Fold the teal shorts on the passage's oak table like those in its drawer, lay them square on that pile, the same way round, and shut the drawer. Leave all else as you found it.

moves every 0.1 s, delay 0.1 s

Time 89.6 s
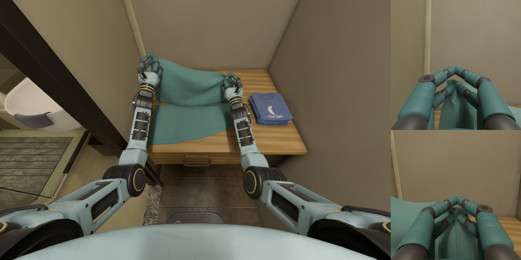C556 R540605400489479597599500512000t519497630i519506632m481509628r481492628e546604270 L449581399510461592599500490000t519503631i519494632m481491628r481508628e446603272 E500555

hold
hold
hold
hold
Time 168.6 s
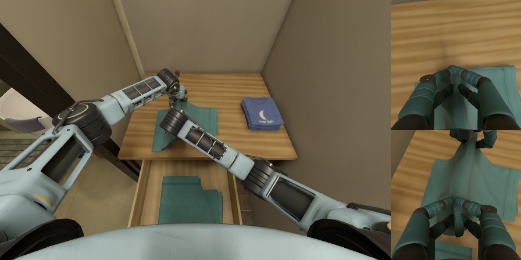C556 R474626340488582556598500521000t519490629i519505627m481511628r481494627e545601272 L476627388510584554598500482000t518503630i519495633m481492628r481510629e428567296 E500555

R501468498e499472501 L501467498e502471501
R501466498e499471502 L501465498e501470501
R501468499e499472502 L500467499e501471501
R501472499e499473501 L501472499e503474500
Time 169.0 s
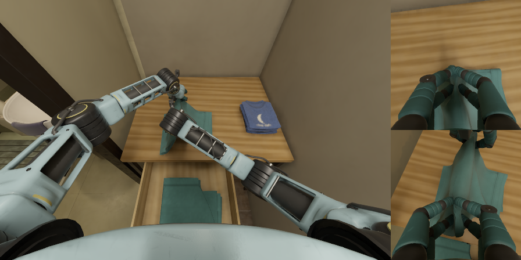C556 R474625340488582556598500521000t519490629i519505627m481511628r481494627e544600272 L476625388510584554598500482000t518503630i519495633m481492628r481510629e427566296 E500555

R500473499e499473501 L501473499e503474500
R500472499e499473501 L501472498m500536471e503474500
R500473498e500473501 L501473498e502474500
R501473498e500473500 L500473498e502474500
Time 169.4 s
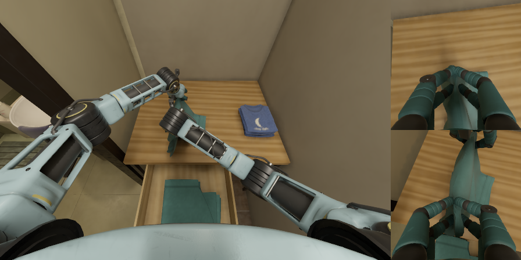C556 R474625340488582556598500521000t519490629i519505627m481511628r481494627e544600272 L476625388510584554598500482000t518503630i519495633m481492628r481510629e428566296 E500555

R501473498e500473500 L500473498e503474500
R501471499e500472500 L500471498e503473500
R501471499e499471501 L501470498e503472500
R501471499e500471501 L501471498e503472500
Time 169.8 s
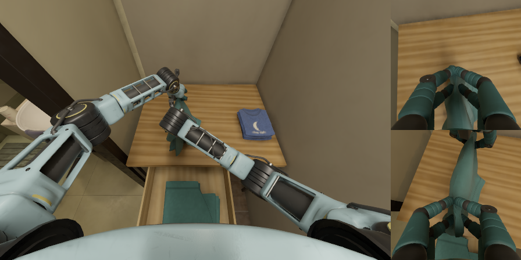C556 R474625340488582556598500521000t519490629i519505627m481511628r481494627e544600272 L476625388510584554598500482000t518503630i519495633m481492628r481510629e428567296 E500555

R501472498e500472501 L501471498e503472500
R501472498e500472501 L500472498e503473500
R501475498e500473500 L500475498e504474500
R501481499e500476499 L500481498e505478500
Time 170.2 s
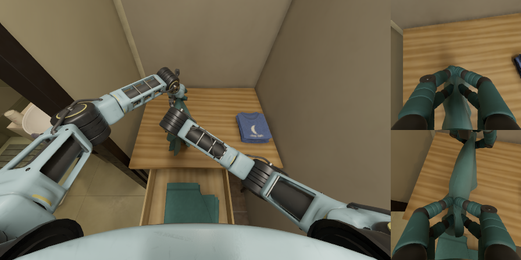C556 R475625340488582556598500521000t519490629i519505627m481511628r481494627e545600272 L476625388510584554598500482000t518503630i519495633m481492628r481510629e428567296 E500555

R500489499e500484499 L501488498
hold
hold
R501498499
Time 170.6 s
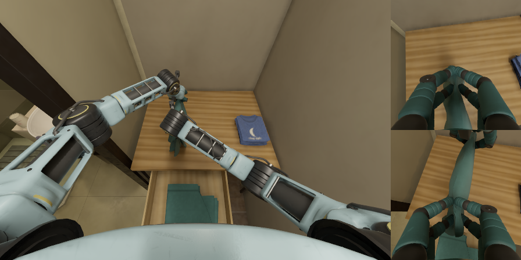C556 R474627340488582556598500521000t519490629i519505627m481511628r481494627e545602272 L476627388510584554598500481000t518503630i519495633m481492628r481510629e428568296 E500555

hold
hold
hold
hold
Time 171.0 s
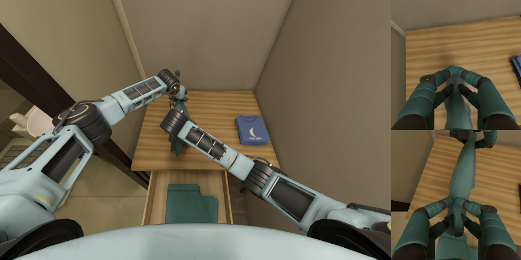C556 R474627340488582556598500521000t519490629i519505627m481511628r481494627e545602272 L476627388510584554598500482000t518503630i519495633m481492628r481510629e428568296 E500555

hold
hold
hold
hold
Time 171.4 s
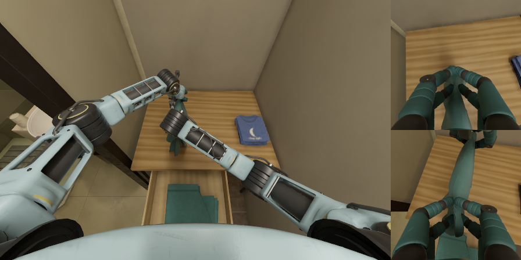C556 R474626340488582556598500521000t519490629i519505627m481511628r481494627e545602272 L476627388510584554598500482000t518503630i519495633m481492628r481510629e428568296 E500555

hold
hold
hold
hold
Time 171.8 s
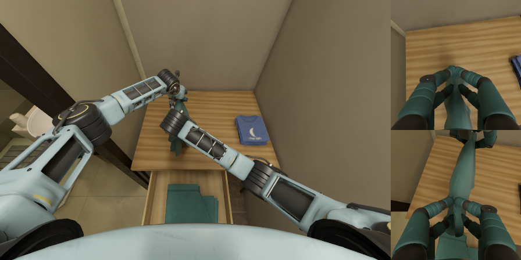C556 R474626340488582556598500521000t519490629i519505627m481511628r481494627e545602272 L476627388510584554598500482000t518503630i519495633m481492628r481510629e428568296 E500555

hold
hold
hold
hold
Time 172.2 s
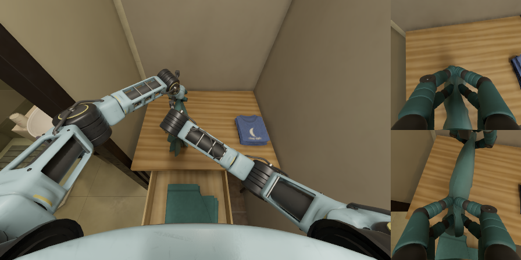C556 R474626340488582556598500521000t519490629i519505627m481511628r481494627e545602272 L476627388510584554598500482000t518503630i519495633m481492628r481510629e428568296 E500555

hold
hold
hold
hold
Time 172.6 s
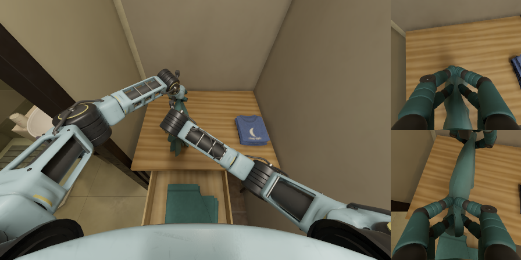C556 R474626340488582556598500521000t519490629i519505627m481511628r481494627e545602272 L476627388510584554598500482000t518503630i519495633m481492628r481510629e428568296 E500555

hold
hold
hold
hold
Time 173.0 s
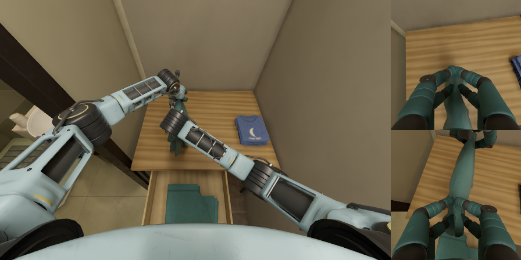C556 R474626340488582556598500521000t519490629i519505627m481511628r481494627e545602272 L476627388510584554598500482000t518503630i519495633m481492628r481510629e428568296 E500555

hold
hold
hold
hold
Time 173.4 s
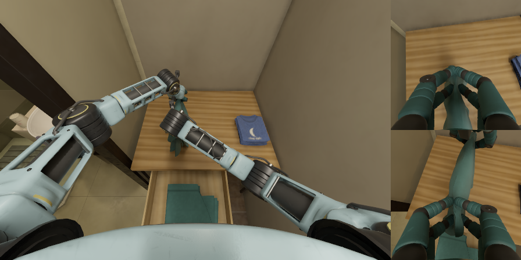C556 R474626340488582556598500521000t519490629i519505627m481511628r481494627e545602272 L476627388510584554598500482000t518503630i519495633m481492628r481510629e428568296 E500555

hold
hold
hold
hold
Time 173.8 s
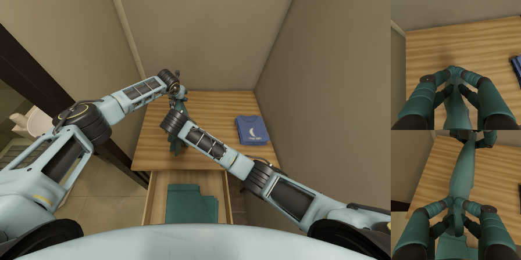C556 R474626340488582556598500521000t519490629i519505627m481511628r481494627e545602272 L476627388510584554598500482000t518503630i519495633m481492628r481510629e428568296 E500555

hold
hold
hold
hold
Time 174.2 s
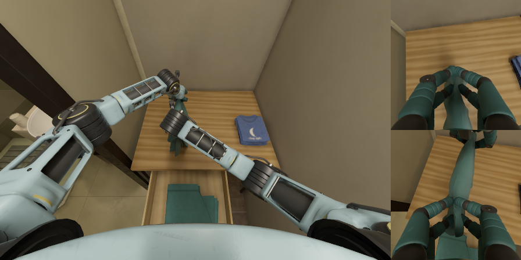C556 R474626340488582556598500521000t519490629i519505627m481511628r481494627e545602272 L476627388510584554598500482000t518503630i519495633m481492628r481510629e428568296 E500555

hold
hold
R501499498500499500500 L500499498
R501499498500498500500
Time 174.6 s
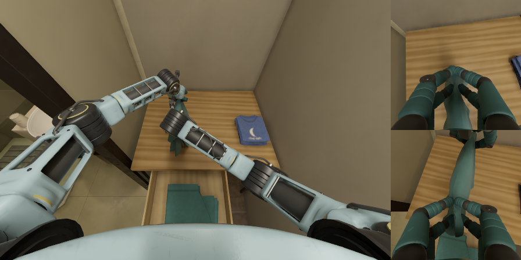C556 R474626340488582556598500521000t519490629i519505627m481511628r481494627e545602272 L476627388510584554598500482000t518503630i519495633m481492628r481510629e428568296 E500555

R502499497 L500499498500499500500
R503499497499498500500 L500499497
R504499497499497500500 L499498496499497500500
R504499497 L499498496499497500500
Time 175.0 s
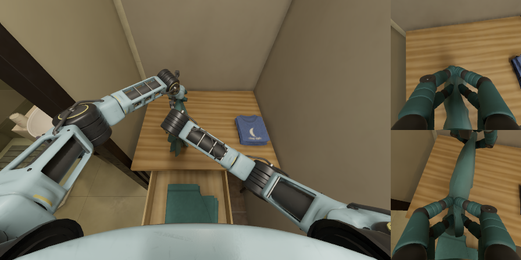C556 R475627340487582556597500523000t519490629i519505627m481511628r481494627e546602272 L476627388510584554598500482000t518503630i519495633m481492628r481510629e428568296 E500555

R505499496500496500500 L499498496499496500500
R506499496500496500500 L499499496499495500500
R507499495500495500500 L498499495499494500500
R507498495499494500500 L497499494499494500500
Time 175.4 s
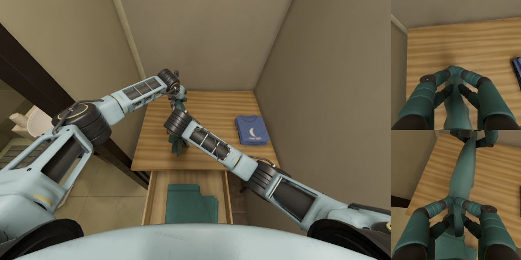C556 R476627339485582555596500527000t519490629i519505627m481511628r481494627e548603271 L475627387507584553599500487000t518503630i519495633m481492628r481510629e428568296 E500555

R508499495499494500500 L497498494499494500500
R509499495499493500500 L496499494499493500500
R509499495499493499500 L496499493499492501500
R510499495499493499500 L496499493499492501500
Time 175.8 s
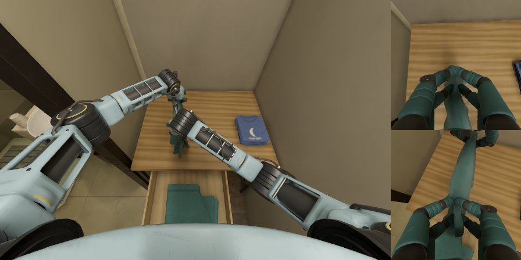C556 R479626338481583553594500534000t519489629i519505627m481510628r481494627e552604271 L474627386503585552600499495000t518503630i519495633m481492628r481510629e427568296 E500555

R510499494499492499500 L496498492499491501500
R511499494499492500500 L496499492498491500500
R511500494499491500500 L496499491498490500500
R512500495499491500500 L495499491498490500500
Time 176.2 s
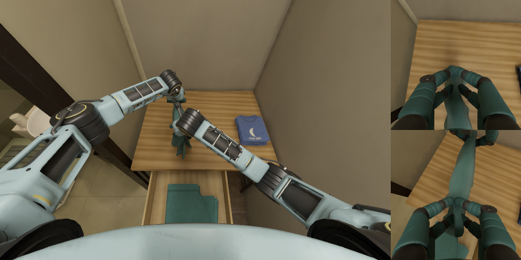C556 R482626336477583550591500542000t519489629i519505627m481510628r481494627e557604270 L472627384498586551600500505000t518503630i519495633m481492628r481510629e427568296 E500555

R512499495499490499500 L495499490498489500500
R512499495499490499500 L495499489498489500500
R512499495498490499500 L495499489498489500500
R512499495498490499500 L494499488498488500500
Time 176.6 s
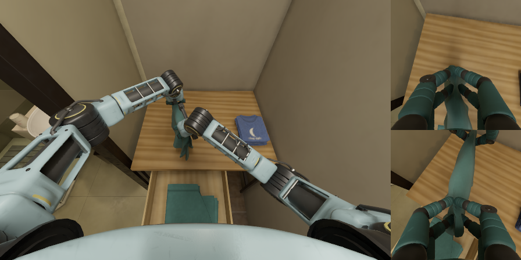C556 R485626335472584546585500552000t519489629i519505627m481510628r481494627e562604269 L471627381492587549599500517000t518503630i519495633m481492628r481510629e426568296 E500555

R513499495498489499500e517496502 L494499488498488499500
R513499495499489499500e518496502 L494499487498488499500
R513500496499489499500e518495502 L494499487498488499500
R513500496499489499500 L495499486498487500500
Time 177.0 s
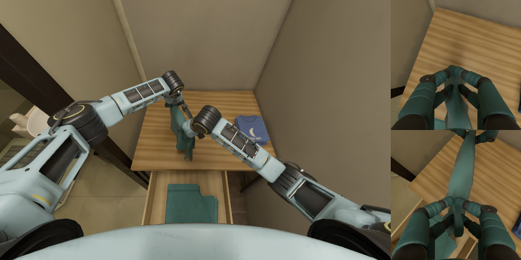C556 R489627334468585541578500562000t519489629i519505627m481510628r481494627e568603270 L468627378486588546595499530000t518503630i519495633m481492628r481510629e425568295 E500555

R512499496498488499500 L495499486498487500500
R513499496498488499500 L495499485498487500500
R513500497499488499500 L495498485498487499500
R513500497499488499500 L495498485498487499500
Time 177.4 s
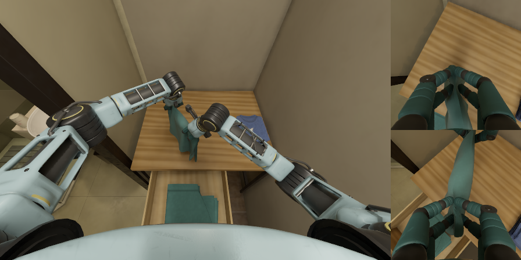C556 R493627333463586535569500572000t519489629i519505627m481510628r481494627e573602270 L466627373480589541590500544000t518503630i519495633m481492628r481510629e424569295 E500555

R512500497499488499500 L495499484498486499500
R512499497499488499500 L495499484497486499500
R512499497499488499500 L495499483497486499500
R512499498499488499500 L495499483498487499500
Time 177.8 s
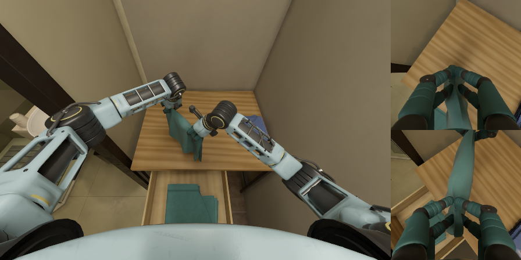C556 R497627332460587529559500581000t519489629i519504627m481510628r481494627e577600270 L465627368475590536582500557000t518503630i519495633m481492628r481510629e424569295 E500555

R511499498499488498500 L496499482498487499500
R511499498499488498500 L496499482498487499500
R510499498499488498500t499528482 L497499482498487498500
R511499499499488499500 L497499482498487498500
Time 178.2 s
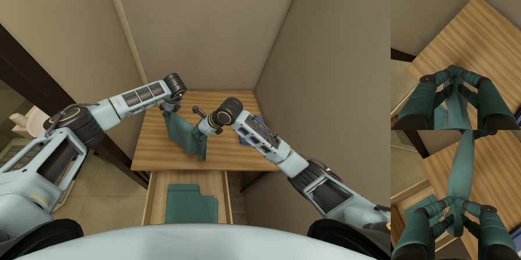C556 R501627332458588523547500588000t519489629i519504627m481510628r481494627e580599270 L463627363472591530573500569000t518503630i519495633m481492628r481510629e422570294 E500555

R510499499499488499500 L497499482498487498500
R510499499500489499500 L497499482498487499500
R509499499500489498500 L497499482498487499500
R509499499500489498500 L498499482498487499500
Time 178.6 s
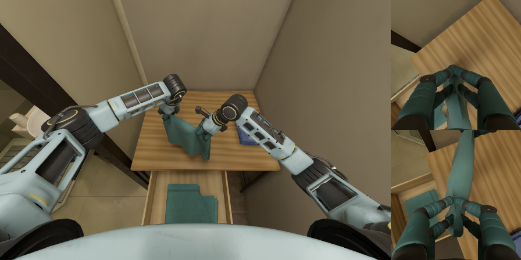C556 R504627332456588516535500594000t519489629i519504627m481510628r481494627e582597271 L462627357470592524562500579000t518503630i519495633m481492628r481510629e421571293 E500555

R508500499499489498500 L499499482499487498500
R508500500499489498500 L499500482499488498500
R507500500500489498500 L499499482499488498500
R507499500500490499500 L499499482498488499500
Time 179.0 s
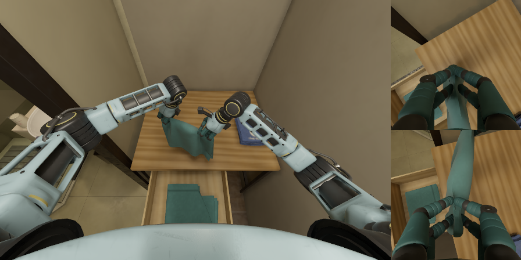C556 R507627332456589510523500597000t519489629i519504627m481510628r481494627e582595272 L462627352468593519550499587000t518503630i519495633m481492628r481509629e419572293 E500555

R507499499500490499500 L499499482498489499500
R506499499500490499500 L500500483499489499500
R506499500500491498500 L500499484499490498500
R505499500500491498500 L501499485499490498500
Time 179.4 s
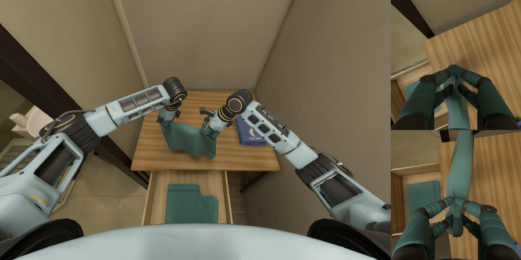C556 R509627332456590505511500599000t519489629i519504627m481510628r481494627e583594274 L462628346468594514539500592000t518503630i519495633m481492628r481509629e418574292 E500555

R505499500500492498500 L500499485499490498500
R504500500500492499500 L500500485499491499500
R504499500500492499500 L501499486499491499500e498499500
R504499500500493499500 L501499487499492499500e498497501
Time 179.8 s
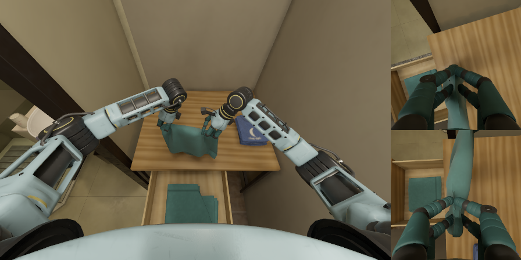C556 R510627332457590501502500600000t519489629i519504627m481510628r481494627e583593275 L462628341468594510529500596000t518503630i519495633m481492628r481509629e417575291 E500555

R504499499500493499500 L501499488500492499500e498497501
R503499499500494499500 L501499489500493499500
R502499499500494499500 L501499489500494499500
R502499499500495499500 L501499490499495499500e499498500
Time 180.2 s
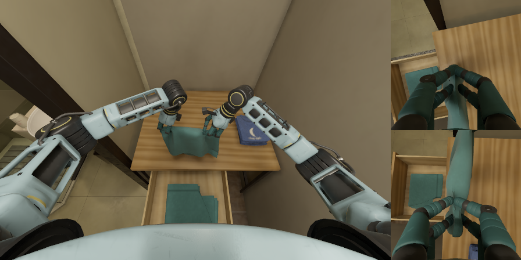C556 R511627332458591497494500600000t519489629i519504627m481510628r481494627e583592276 L462627338468595507520500598000t518503630i519495633m481492628r481509629e416574291 E500555

R502499499501496499500 L501499491499495499500e498495501
R502499499501496499500 L501499492500495499500e498493502
L500499493500496499500
R501499499500497499500 L500499495500497499500
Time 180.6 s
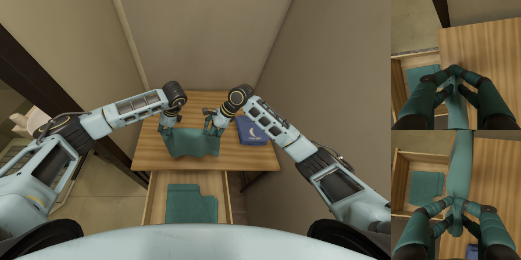C556 R512627332459591496489500599000t519489629i519504627m481510628r481494627e582591277 L463628335469595505515500599000t518503630i519495633m481492628r481509629e415573291 E500555

R501499499 L500499496
L500499496
L500499497500499500500
hold
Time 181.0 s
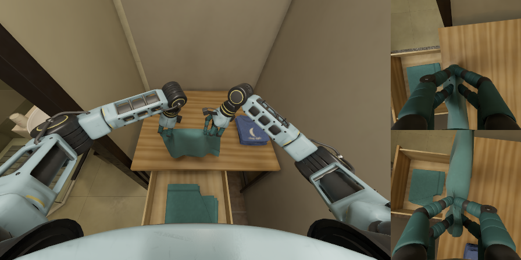C556 R512627333460591495487500599000t519489629i519504627m481510628r481494627e582591277 L463628334470595504513500599000t518503630i519495633m481492628r481509629e415573291 E500555

hold
hold
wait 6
B497500500
B487502500
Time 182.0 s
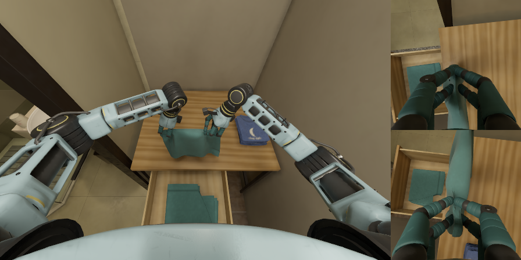C556 R512627332460591495487500599000t519489629i519504627m481510628r481494627e582591277 L463628334469595504512500599000t518503630i519495633m481492628r481509629e415573290 E500555

B472505500
B458507500
B448508500
B445508500
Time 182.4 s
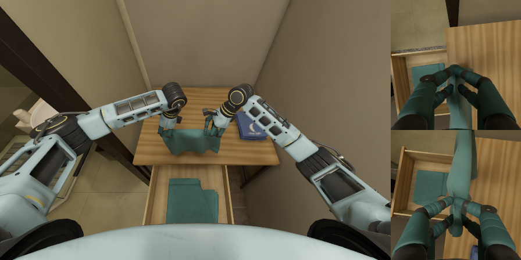C556 R512627331460591495487500599000t519489629i519504627m481510628r481494627e583591275 L463628332469595504512500599000t518503630i519495633m481492628r481509629e414573289 E500555

B449508499
B460506499
B475504500
hold
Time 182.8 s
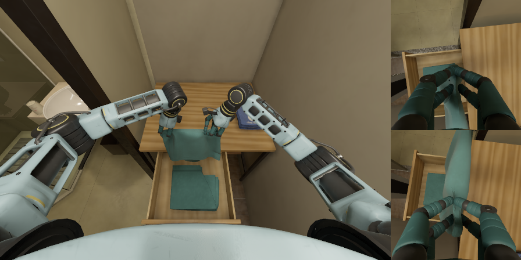C555 R513627334460591495487500599000t519489629i519504627m481510628r481494627e582591281 L463627336469595504512499599000t518503630i519495633m481492628r481509629e416573294 E500555

hold
hold
hold
hold
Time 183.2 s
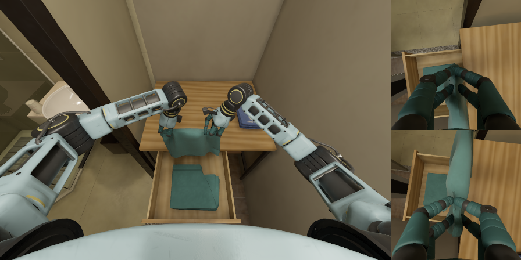C556 R512628332460591494487501599000t519489629i519504627m481510628r481494627e582591275 L463628334469595504512500599000t518503630i519495633m481492628r481509629e415573289 E500555

hold
hold
hold
hold
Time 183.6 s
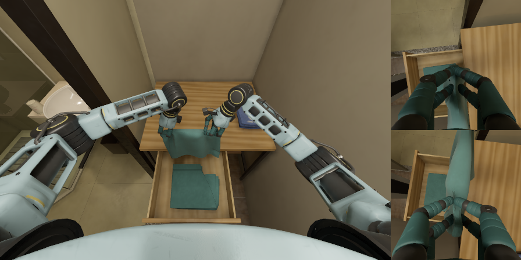C555 R512627333460591495487500599000t519489629i519504627m481510628r481494627e582591278 L463628334469595504512500599000t518503630i519495633m481492628r481509629e415573292 E500555

hold
hold
hold
hold
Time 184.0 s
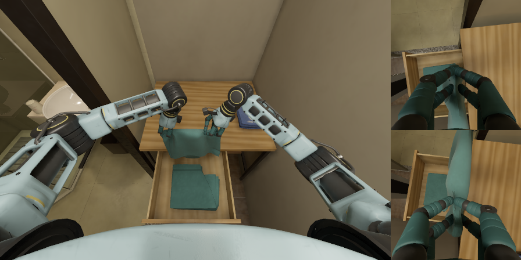C556 R512627333460591495487500599000t519489629i519504627m481510628r481494627e582591277 L463628334469595504512500599000t518503630i519495633m481492628r481509629e415573291 E500555

hold
hold
hold
hold
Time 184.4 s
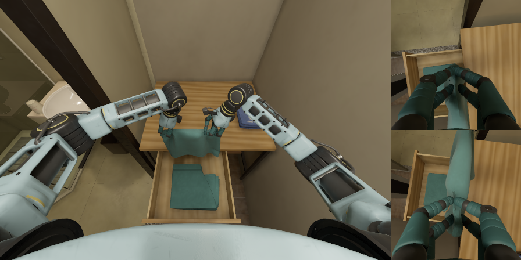C556 R512627333460591495487500599000t519489629i519504627m481510628r481494627e582591277 L463628334469595504512500599000t518503630i519495633m481492628r481509629e415573291 E500555

hold
hold
hold
hold
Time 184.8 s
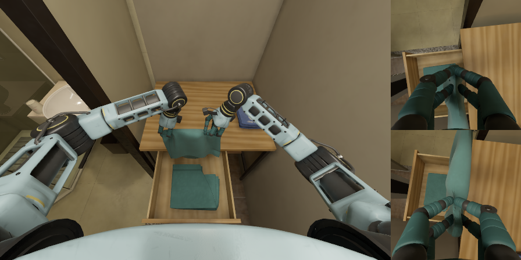C556 R512627333460591495487500599000t519489629i519504627m481510628r481494627e582591277 L463628334469595504512500599000t518503630i519495633m481492628r481509629e415573291 E500555

hold
hold
hold
hold
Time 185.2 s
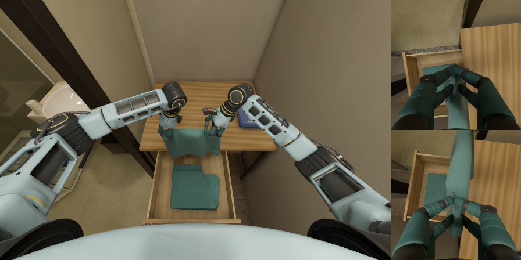C556 R512627333460591495487500599000t519489629i519504627m481510628r481494627e582591277 L463628334469595504512500599000t518503630i519495633m481492628r481509629e415573291 E500555

hold
hold
hold
hold
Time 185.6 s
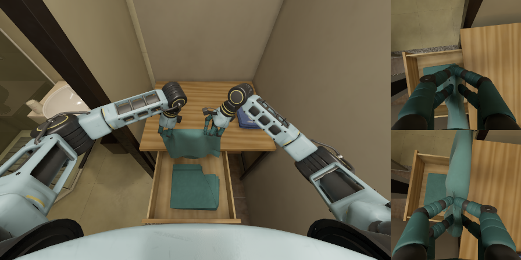C556 R512627333460591495487500599000t519489629i519504627m481510628r481494627e582591277 L463628334469595504512500599000t518503630i519495633m481492628r481509629e415573291 E500555

hold
hold
hold
hold
